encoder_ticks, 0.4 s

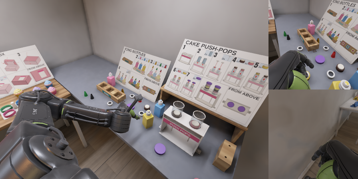R joints 42 78 -35 114 40 -78 116, 519 -453 1048, 57 20 -80, 32 -95 0, 26, tips 15 18 124, 15 75 126, 6 43 74, -10 40 66, -21 39 59. L joints 27 73 -54 134 10 -91 155, 420 365 910, 63 -11 -77, -16 -99 1, 39, tips 15 -9 124, 15 -84 126, 6 -43 74, -9 -40 66, -21 -39 59. Torso joints 431. Base. Head 42 38. Camera 86 57 1413, 59 53 -61, 67 -74 0
2524,2932,1655,3344,2501,1165,3369,26,15,18,124,15,75,126,6,43,74,-10,40,66,-21,39,59,2350,2883,1434,3576,2158,1009,3809,39,15,-9,124,15,-84,126,6,-43,74,-9,-40,66,-21,-39,59,431,0,0,2048,2524,2477

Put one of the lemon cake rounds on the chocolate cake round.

2523,2932,1654,3344,2499,1166,3370,26,15,18,124,15,75,126,6,43,74,-10,40,66,-21,39,59,2310,2867,1399,3517,2148,924,3949,40,15,-10,124,15,-84,126,6,-43,74,-9,-40,65,-21,-39,58,432,0,0,2048,2523,2477
